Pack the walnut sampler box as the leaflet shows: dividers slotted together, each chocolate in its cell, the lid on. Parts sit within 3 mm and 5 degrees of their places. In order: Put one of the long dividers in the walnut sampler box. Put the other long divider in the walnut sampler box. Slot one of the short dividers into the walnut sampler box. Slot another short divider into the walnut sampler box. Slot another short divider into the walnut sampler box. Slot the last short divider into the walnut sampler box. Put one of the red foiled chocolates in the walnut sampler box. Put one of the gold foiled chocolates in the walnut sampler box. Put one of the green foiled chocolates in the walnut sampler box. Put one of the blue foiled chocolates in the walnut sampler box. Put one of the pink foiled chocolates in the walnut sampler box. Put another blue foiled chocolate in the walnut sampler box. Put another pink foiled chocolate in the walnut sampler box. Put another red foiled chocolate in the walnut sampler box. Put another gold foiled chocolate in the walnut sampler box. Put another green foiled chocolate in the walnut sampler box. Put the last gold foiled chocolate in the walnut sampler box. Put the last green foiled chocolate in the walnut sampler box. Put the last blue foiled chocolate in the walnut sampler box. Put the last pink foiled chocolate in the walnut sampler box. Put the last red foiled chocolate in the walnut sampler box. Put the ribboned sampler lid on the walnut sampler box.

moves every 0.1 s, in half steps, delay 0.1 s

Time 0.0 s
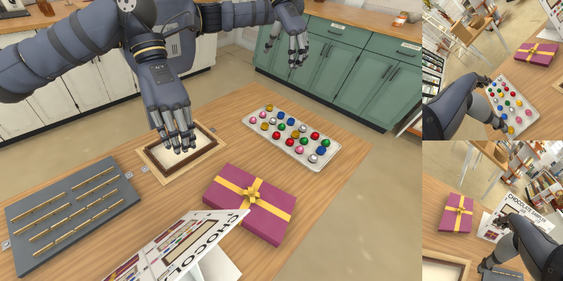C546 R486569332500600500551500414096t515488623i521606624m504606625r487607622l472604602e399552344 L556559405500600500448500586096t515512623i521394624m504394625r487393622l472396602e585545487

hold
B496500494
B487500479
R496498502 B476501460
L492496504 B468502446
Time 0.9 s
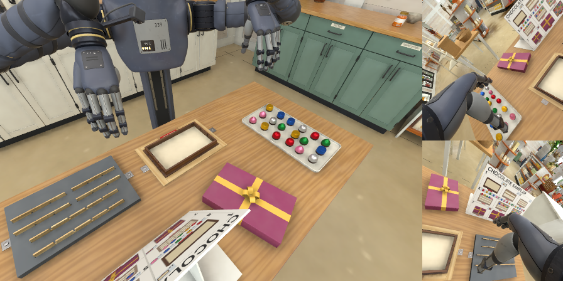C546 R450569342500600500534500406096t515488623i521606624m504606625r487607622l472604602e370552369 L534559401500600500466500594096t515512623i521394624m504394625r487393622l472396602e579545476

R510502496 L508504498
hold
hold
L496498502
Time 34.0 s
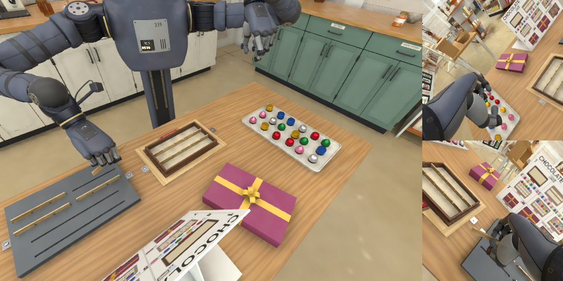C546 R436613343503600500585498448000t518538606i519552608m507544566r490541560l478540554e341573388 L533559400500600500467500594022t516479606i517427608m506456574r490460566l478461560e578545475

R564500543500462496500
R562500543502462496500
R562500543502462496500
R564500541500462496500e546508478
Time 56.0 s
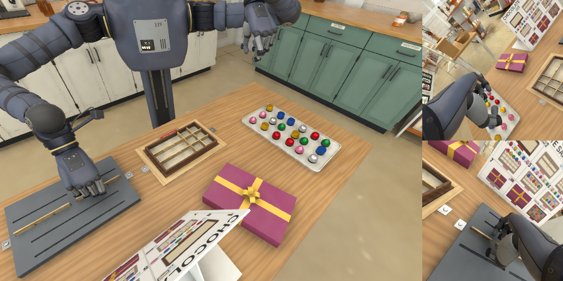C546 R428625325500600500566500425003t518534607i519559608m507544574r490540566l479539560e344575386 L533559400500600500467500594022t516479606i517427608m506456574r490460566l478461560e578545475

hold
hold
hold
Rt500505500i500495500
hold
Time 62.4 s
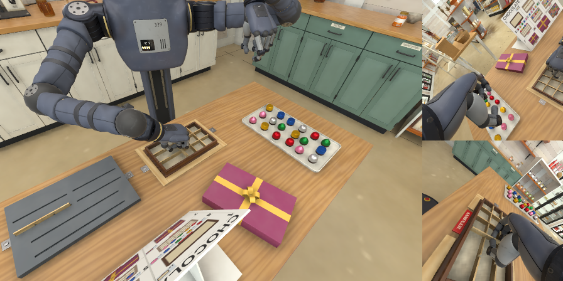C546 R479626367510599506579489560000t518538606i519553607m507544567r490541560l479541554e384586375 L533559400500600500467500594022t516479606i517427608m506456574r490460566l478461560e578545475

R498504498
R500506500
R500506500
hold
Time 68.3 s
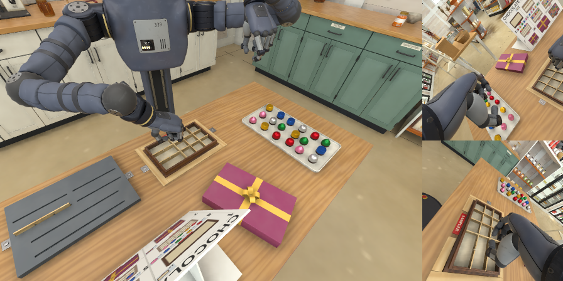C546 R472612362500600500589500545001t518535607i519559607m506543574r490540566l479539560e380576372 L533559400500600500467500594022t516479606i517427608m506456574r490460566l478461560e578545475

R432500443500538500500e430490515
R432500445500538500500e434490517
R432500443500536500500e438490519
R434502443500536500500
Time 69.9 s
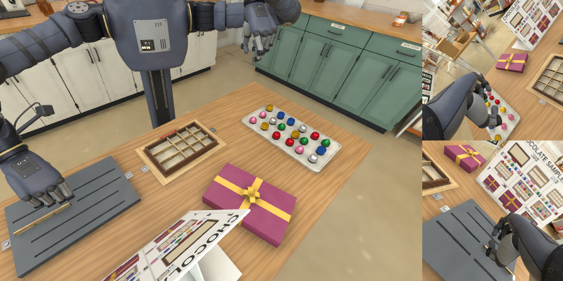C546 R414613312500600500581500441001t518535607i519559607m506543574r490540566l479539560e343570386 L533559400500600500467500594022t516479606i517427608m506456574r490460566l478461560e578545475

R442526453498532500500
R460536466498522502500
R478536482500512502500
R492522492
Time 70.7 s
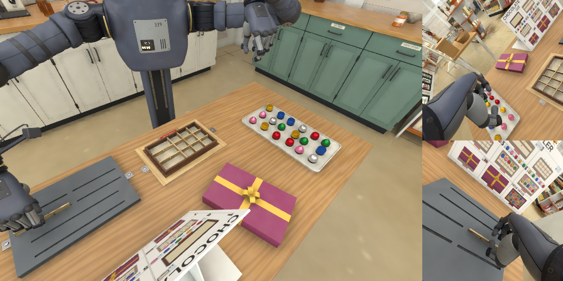C546 R402620303500600500566500425001t518535607i519559607m506543574r490540566l479539560e342572387 L533559400500600500467500594022t516479606i517427608m506456574r490460566l478461560e578545475

hold
R500512502
R500524502e500502500
R500530502
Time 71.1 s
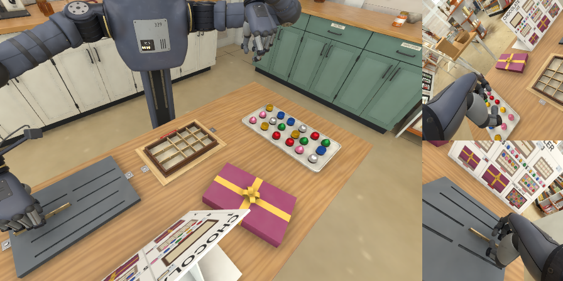C546 R402622303500600500566500425001t518535607i519559607m506543574r490540566l479539560e342572387 L533559400500600500467500594022t516479606i517427608m506456574r490460566l478461560e578545475

R500524500
R500514502
hold
R500500500
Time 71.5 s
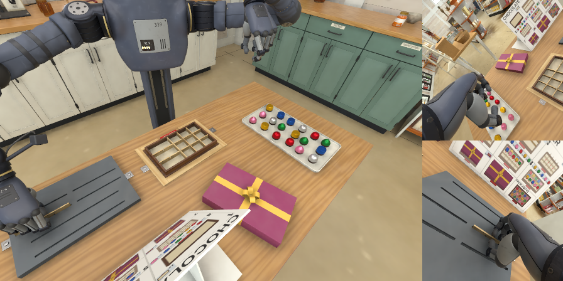C546 R402626303500600500566500425001t518535607i519559607m506543574r490540566l479539560e342573387 L533559400500600500467500594022t516479606i517427608m506456574r490460566l478461560e578545475

Rt500503500i500496501
Rt500504500
Ri500495500
Ri501494499
Rt500503499
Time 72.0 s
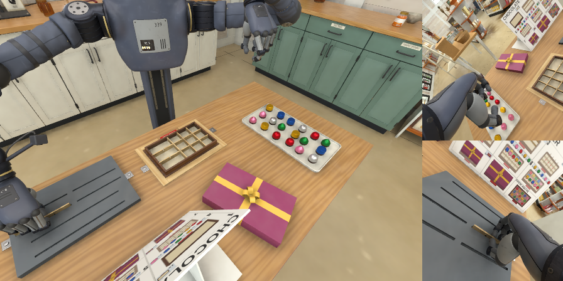C546 R402626303500600500566500425000t518538607i519556608m506543574r490540566l479539560e342573387 L533559400500600500467500594022t516479606i517427608m506456574r490460566l478461560e578545475

Rt500500499i500499499
Rt500502497i500498498m500500498r500500498l500500498
Rt500502498m500500497r500500497l501500497
Rt500503499m500500497
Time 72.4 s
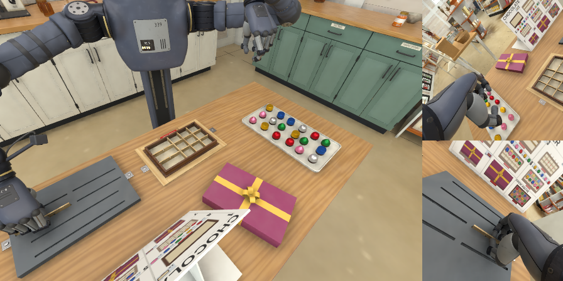C546 R402626303500600500566500425000t518538606i519554608m506543573r490540565l479539559e342573387 L533559400500600500467500594022t516479606i517427608m506456574r490460566l478461560e578545475

Rm500500497r500500497l501501497
Ri500497499m500500497r500500497
Rm500500497
Rm500500497r500501498l500501498
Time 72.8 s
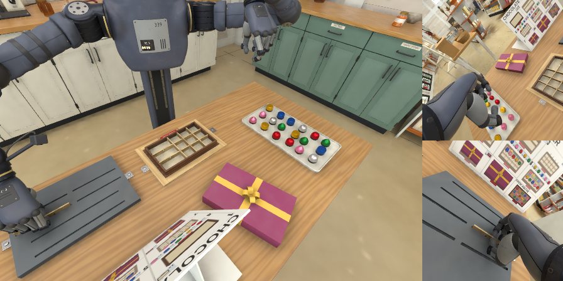C546 R402626303500600500566500425000t518539606i519553608m506543569r490540561l479540555e342573387 L533559400500600500467500594022t516479606i517427608m506456574r490460566l478461560e578545475

hold
R500492500
R500484500
R500474500
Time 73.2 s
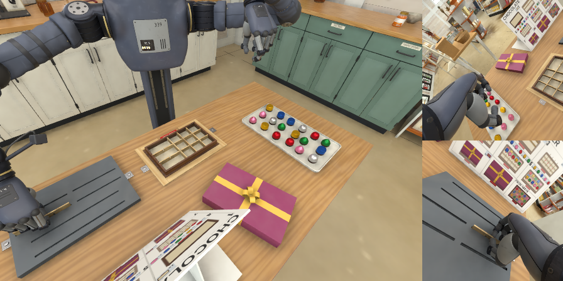C546 R402625303500600500566500425000t518539606i519553608m506543567r490541559l479541554e342573387 L533559400500600500467500594022t516479606i517427608m506456574r490460566l478461560e578545475

R500468502
R508458508500494498500
R518454516500488498500
R536462530500478498500
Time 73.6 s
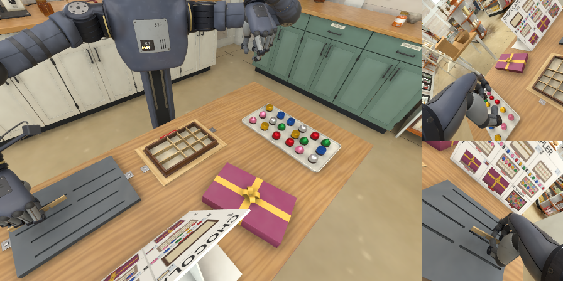C546 R403619304500600500567500426000t517539606i519553608m506543566r490541559l479541554e342571387 L533559400500600500467500594022t516479606i517427608m506456574r490460566l478461560e578545475

R550474544500468498500
R558486549500462498500
R560494549502462496500e510502494
R562500551502462496500e512502492
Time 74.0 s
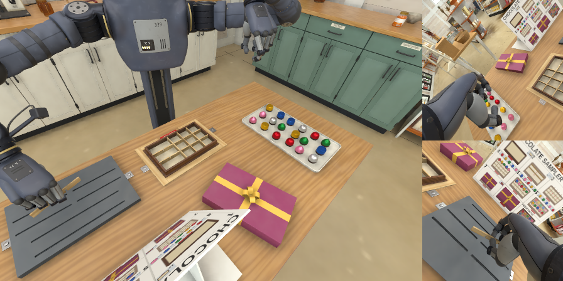C546 R414613313502600500583498445000t517539606i519553608m506543566r490541559l479541554e342571386 L533559400500600500467500594022t516479606i517427608m506456574r490460566l478461560e578545475

R560500551500462496500
R560500551500462496500
R560500549500462496500
R560500549500462496500
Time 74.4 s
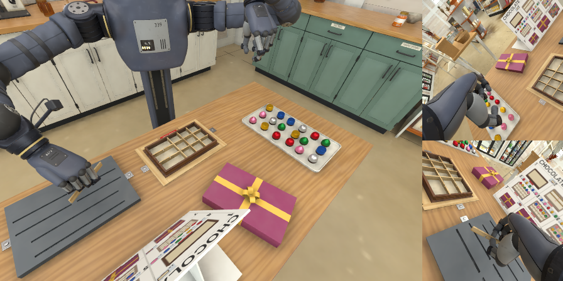C546 R427613324505600501595496470000t517539606i519553608m506543566r490541559l479541554e345572385 L533559400500600500467500594022t516479606i517427608m506456574r490460566l478461560e578545475

R560500549500462496500
R560500551502462498500
R560500551502462498500
R560500549500462496500e538508484
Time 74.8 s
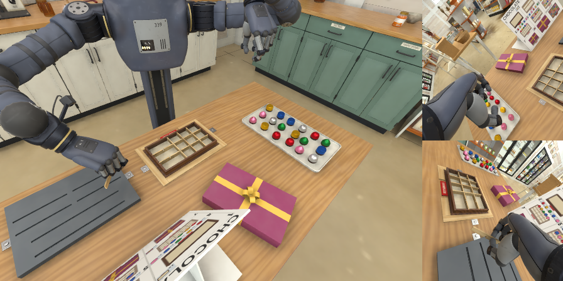C546 R440613335506600503600494498000t517539606i519553608m506543566r490541559l479541554e352575381 L533559400500600500467500594022t516479606i517427608m506456574r490460566l478461560e578545475

R560500549500462496500e540506484
R560500551500462496500e546506482
R560500551500462496500
R560498549500462496500
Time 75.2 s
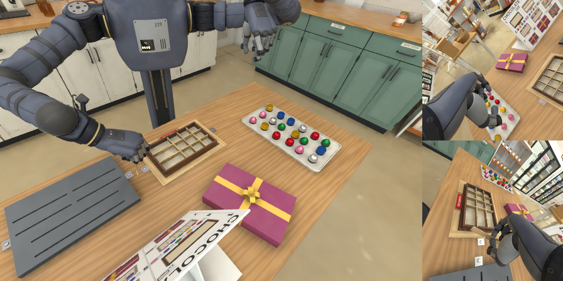C546 R453613346508600504596491526000t517539606i519553608m506543566r490541559l479541554e361576378 L533559400500600500467500594022t516479606i517427608m506456574r490460566l478461560e578545475

R560500549500464496500
R558512547500464496500
R554524546500466498500
R538534532502476498500
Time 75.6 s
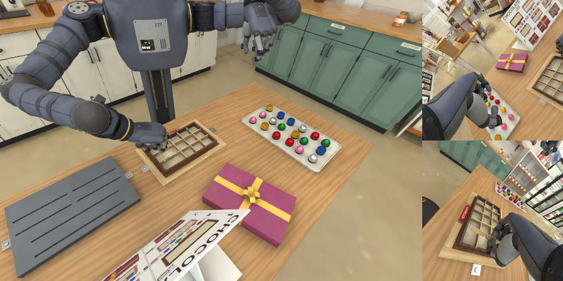C546 R466615356509599506585489551000t517539606i519553608m506543566r490541559l479541554e372579375 L533559400500600500467500594022t516479606i517427608m506456574r490460566l478461560e578545475

R520536518500488498500
R506524506500496500500
R500508502
hold
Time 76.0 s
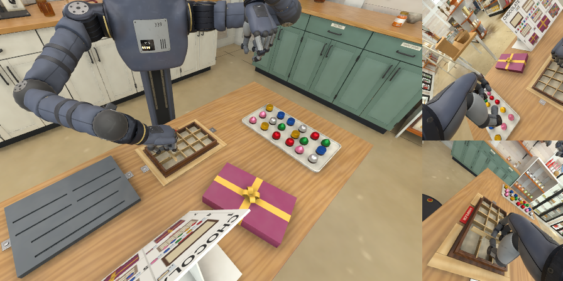C546 R470620360509599508580488558000t517539606i519553608m506543566r490541559l479541554e379583374 L533559400500600500467500594022t516479606i517427608m506456574r490460566l478461560e578545475

hold
hold
Rt502503499m500501500r499501499
hold
hold
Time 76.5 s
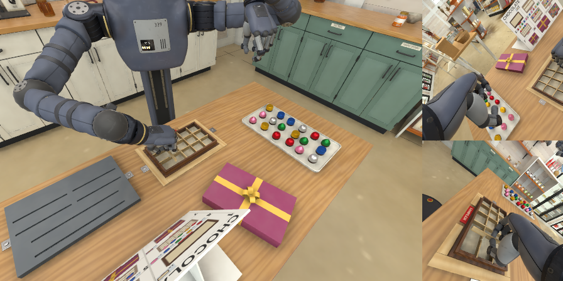C546 R470621360509599507580488558000t518539606i519553608m506544566r490541559l479541554e379583375 L533559400500600500467500594022t516479606i517427608m506456574r490460566l478461560e578545475

R500504498494498494500
R500506496490498490500
R500508498494498494500
R500508500
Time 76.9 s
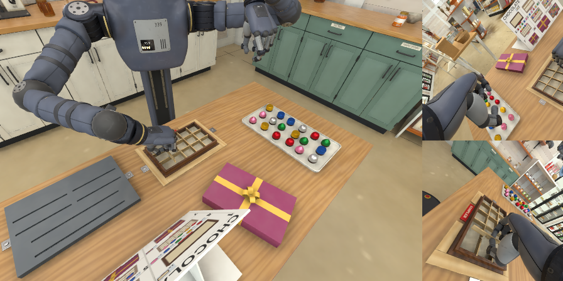C546 R470621359513599503579488560000t519539606i519553608m506544566r490542559l479541554e377584375 L533559400500600500467500594022t516479606i517427608m506456574r490460566l478461560e578545475

R498508504
R496506506e492496500
R498506504
R500506502502500502500
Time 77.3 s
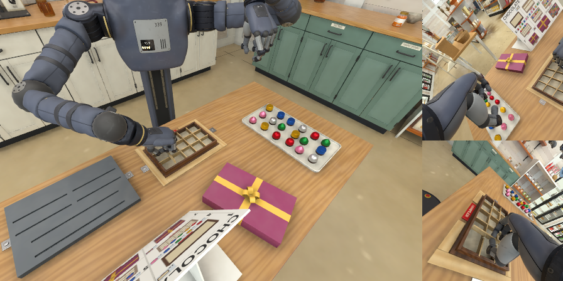C546 R470623360513599503579488560000t519539606i519553608m506544566r490542559l479541554e376584375 L533559400500600500467500594022t516479606i517427608m506456574r490460566l478461560e578545475

R502508500504500504500
R504510500506500504500
R502508500504500504500
R500506498
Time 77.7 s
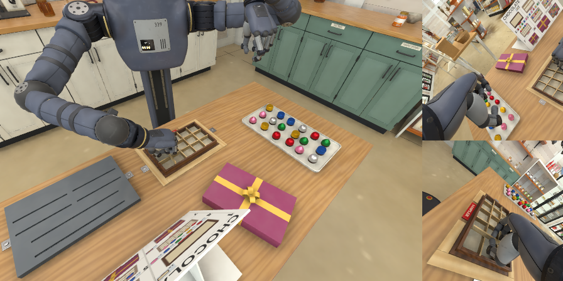C546 R470625360511599507579488559000t519539606i519553608m506544566r490542559l479541554e378584375 L533559400500600500467500594022t516479606i517427608m506456574r490460566l478461560e578545475

R498504496
R496504496502500500500
R498504498
R502506500
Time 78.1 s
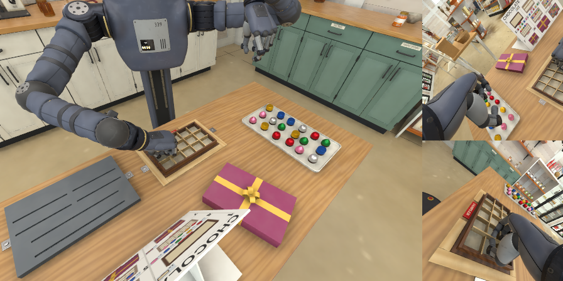C546 R470626360510599508580488559000t519539606i519553608m506544566r490542559l479541554e379585375 L533559400500600500467500594022t516479606i517427608m506456574r490460566l478461560e578545475

R502506502
Rt500502499i501497498
hold
hold
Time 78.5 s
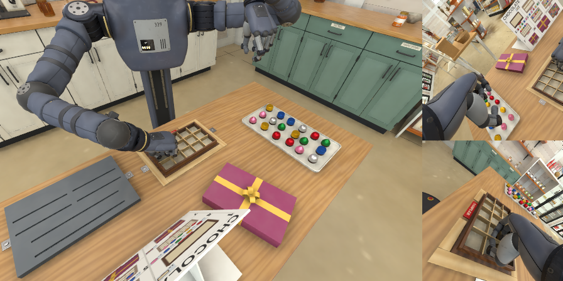C546 R470627360510599508579488559000t519539606i519553608m506544566r490542559l479541553e379585375 L533559400500600500467500594022t516479606i517427608m506456574r490460566l478461560e578545475

hold
R500500500496498506500
R500500498494496510500
R500500500494494510500
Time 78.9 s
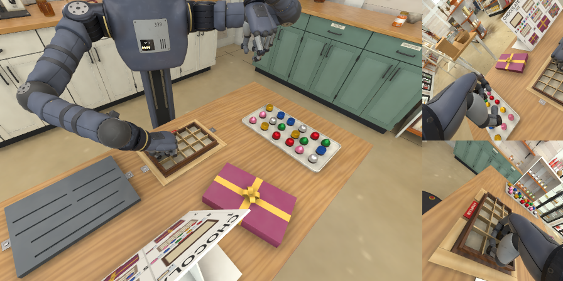C546 R470627360507600506579491560000t518539606i519553608m506544566r490542559l479541553e379585375 L533559400500600500467500594022t516479606i517427608m506456574r490460566l478461560e578545475

R500500500494494510500t500502499i500498499
Rt500501500i500499500
R502500502t500499500i500501500
Rt500498500i500502500
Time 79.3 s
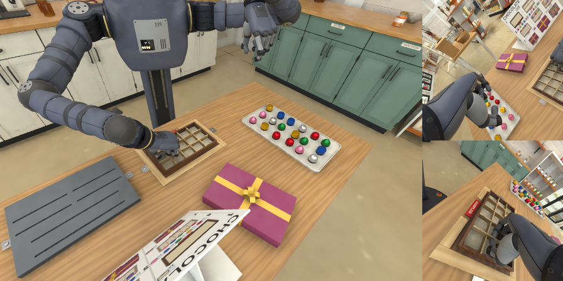C546 R470627359502600503578497563000t518538607i519553608m506544566r490542559l479541553e382583374 L533559400500600500467500594022t516479606i517427608m506456574r490460566l478461560e578545475

Rt500497500i500503500
hold
Ri500503500m500500502r500500501l500499501
R500496500m500500503r500500502l500500502 L502502500
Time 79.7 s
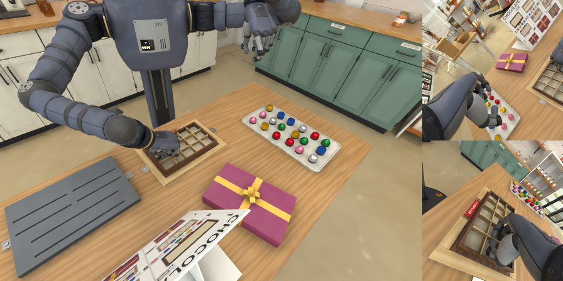C546 R470627360502600503578497563000t518536607i519556608m506544567r490542559l479541554e382583374 L533559400500600500467500594022t516479606i517427608m506456574r490460566l478461560e578545475

R498482500l500500502 L508514498500502500500
R496466500500502500500r500500501 L518530494500506500500
R486452496500506500500i499500500m500499502r500500502l500500501 L530550488500510500500
R474440494500510500500m500499503l500500502 L542568484500514500500
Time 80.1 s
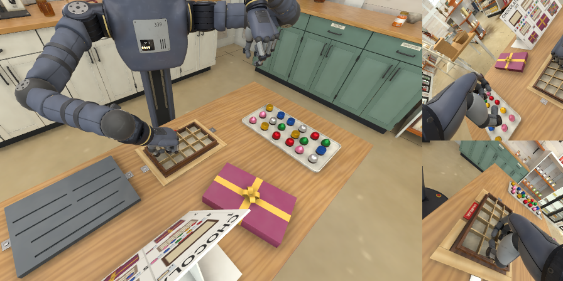C546 R470622360502600503578497562001t518535607i519558608m506544569r490541561l478541555e382581374 L536564399500600500470500595022t516479606i517427608m506456574r490460566l478461560e578547477

R458424488500516500500t499500500m500500504r500500502e454462496 L548580482500516500500
R444414486500522502500m500500502r500500502e440456501 L550584482500516500500
R430416483500528502500m500500502r500500502l501500501e428460509 L550584482498516500500
R420426481500532500500e420464517 L552584482498516500500
